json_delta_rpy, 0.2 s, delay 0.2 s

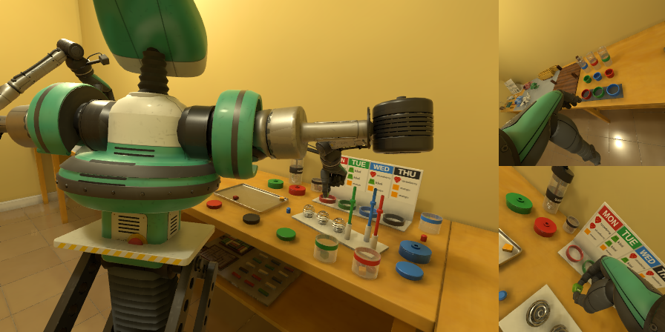R 404 -463 91, 0 0 -100, 91 -41 0, 4, tips 16 32 124, 16 58 125, 6 45 63, -10 42 56, -22 41 51. L 378 382 340, 0 0 -100, -100 0 0, 96, tips 15 12 123, 21 -106 124, 4 -106 125, -13 -107 122, -28 -104 102. Base. Camera -507 -305 408, 96 14 -25, 15 -99 5

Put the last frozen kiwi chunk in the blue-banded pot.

{"right": {"position": {"x": -13.1, "y": -45.3, "z": -0.2}, "rotation": {"roll": -0.2, "pitch": -0.4, "yaw": -4.8}, "grip": 0.00}}
